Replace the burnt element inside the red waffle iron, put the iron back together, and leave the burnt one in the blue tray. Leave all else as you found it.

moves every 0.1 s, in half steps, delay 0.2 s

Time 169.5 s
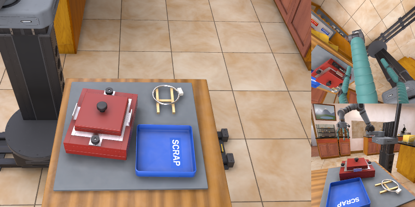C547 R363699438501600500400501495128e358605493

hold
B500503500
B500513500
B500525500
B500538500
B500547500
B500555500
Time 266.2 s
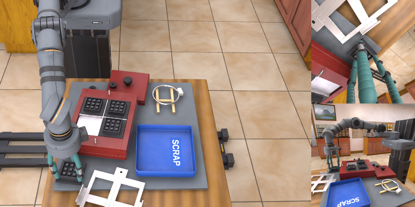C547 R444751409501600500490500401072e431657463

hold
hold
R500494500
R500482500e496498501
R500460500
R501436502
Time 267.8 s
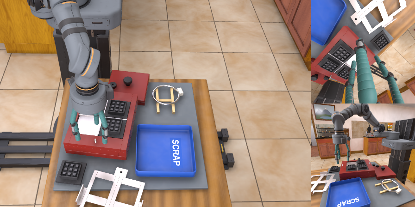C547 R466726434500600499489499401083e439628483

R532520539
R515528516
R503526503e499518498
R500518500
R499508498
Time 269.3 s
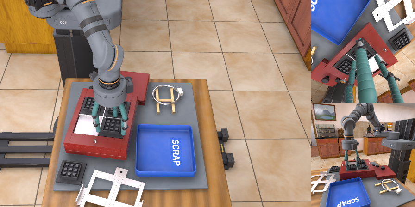C547 R475735445500600500489500401083e444632485

hold
hold
hold
hold
hold
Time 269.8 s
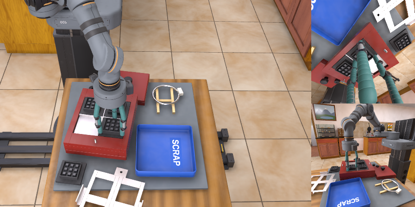C547 R475736445500600500490500400070e445632485

R500488500
R499472498
R494446493
R487426485
R468432461
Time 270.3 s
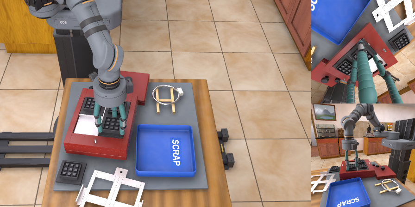C547 R475732445500600500490500400069e443629486

R449458440
R437492425500502500500
R434518421
R434528421
R434532423
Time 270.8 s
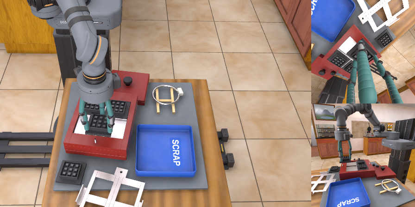C547 R463721431501600501490501401069e437630478

R437542427
R443552433
R461562451
R477566471
R492552486
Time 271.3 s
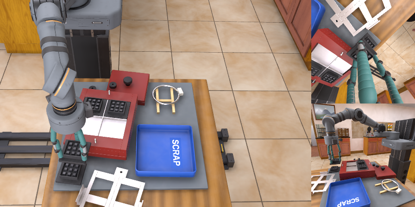C547 R446733412501600501490501401069e431646465

R498536494
R500522500
R501512502
R501504502
hold
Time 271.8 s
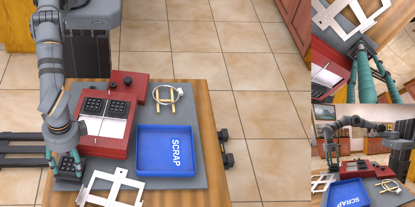C547 R444744409501600500490500401069e431653463

hold
R500502500500500500515
hold
hold
hold
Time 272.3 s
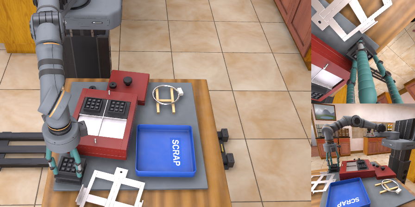C547 R444745409501600500490500401078e431653463

hold
hold
R500494500
R500482500
R501460504
R503436512
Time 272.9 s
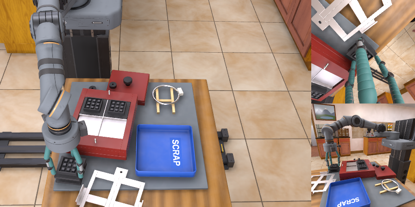C547 R444743409501600500490500401084e431652464

R506422527e493442525
R509424552
R513440575
R516462593
R519480603
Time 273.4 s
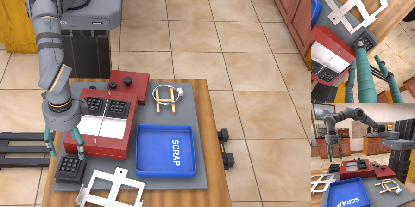C547 R446725419501600499490499401084e429634473

R520490605
R520494605
R520496605
R520496605
R520496605e497472561
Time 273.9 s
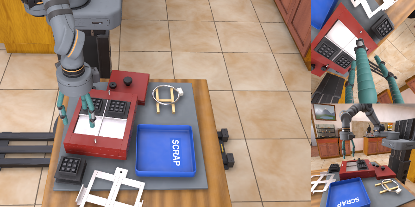C547 R452722448500600499490499401084e427618493

R518510591
R511532568
R507542540504498499500
R504540515
R501528504
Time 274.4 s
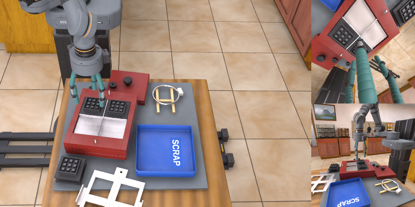C547 R456727469500600499490499400084e428615504

R500518500
R500508500
hold
R500502500
hold
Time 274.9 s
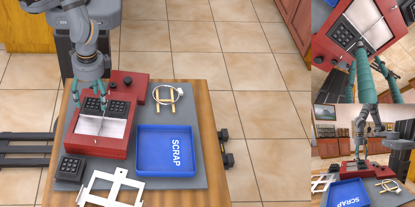C547 R456731469500600500490500400084e429617502

R500500500
R500502500
R500510500500502500500
R500516500
R500516500
R502514499
